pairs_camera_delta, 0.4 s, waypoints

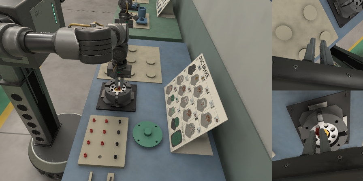R -85 -25 950, -7 72 70, -100 -7 -2, 10. L -79 -305 1139, -8 95 31, -72 17 -67, 12. Base. Camera 769, 6 -71 -70

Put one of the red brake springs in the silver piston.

R: position x=+1 y=+2 z=+11 rotation rx=+0.3 ry=+0.2 rz=-0.2 grip=-5 | L: position x=+0 y=+1 z=-1
